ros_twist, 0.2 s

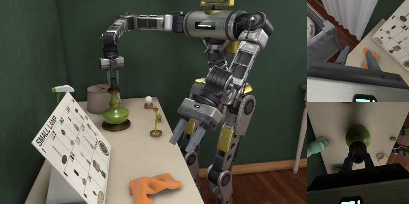R 439 -280 233, 0 0 -100, -97 23 0, 29. L 593 366 225, 68 1 -73, 2 -100 0, 50. Base. Camera 1020 807 570, -57 -75 -34, -79 61 -2

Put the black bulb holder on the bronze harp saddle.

right_twist: {linear: {x: 0.001, y: 0.000, z: -0.002}, angular: {x: 0.00, y: 0.00, z: -1.94}}
right_gripper: {position: 0.019}
left_twist: {linear: {x: 0.000, y: 0.000, z: 0.000}, angular: {x: 0.00, y: 0.00, z: 0.00}}
left_gripper: {position: 0.050}
cmd_vel: {linear: {x: 0.000, y: 0.000}, angular: {z: 0.00}}
